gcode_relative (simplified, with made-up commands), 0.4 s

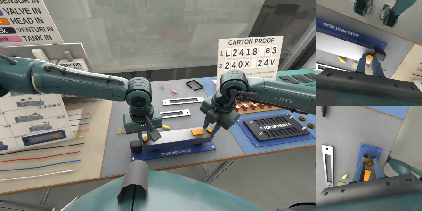R 356 -249 895, 0 0 -100, -88 -47 0, 27. L 353 3 895, 0 1 -100, -11 99 1, 18. Base. Head -8 45. Camera 110 -11 1298, 70 -10 -71, -14 -99 0

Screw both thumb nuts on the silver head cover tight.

T1 G91 G1 X-0.2 Y0.1 Z-1.2 A-0.1 B0.2 C0.4 S13.0
T2 G91 G1 X0.0 Y0.0 Z0.0 A0.0 B0.0 C0.0 S10.0
